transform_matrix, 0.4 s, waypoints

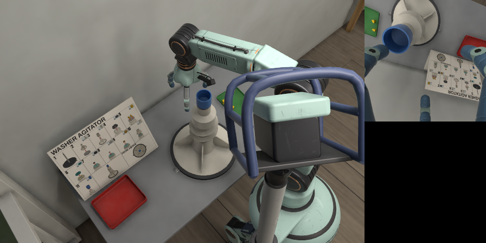R 406 77 501, 1 0 -100, 28 96 0, 117, tips 0 -67 147, 57 33 147, -57 33 147. Base. Camera -125 540 1463, 41 -33 -85, -69 -73 -5
matrix: -0.961 0.277 0.008 0.406 0.277 0.961 0.001 0.077 -0.007 0.004 -1.000 0.501; gripper: 0.117; thumb: 0.000 -0.067 0.147; index: 0.057 0.033 0.147; middle: -0.057 0.033 0.147
base: 0.000 0.000 0.000

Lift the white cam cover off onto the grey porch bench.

matrix: -0.858 0.514 0.011 0.390 0.514 0.858 -0.005 0.015 -0.012 0.001 -1.000 0.467; gripper: 0.088; thumb: 0.000 -0.056 0.147; index: 0.042 0.025 0.147; middle: -0.042 0.025 0.147
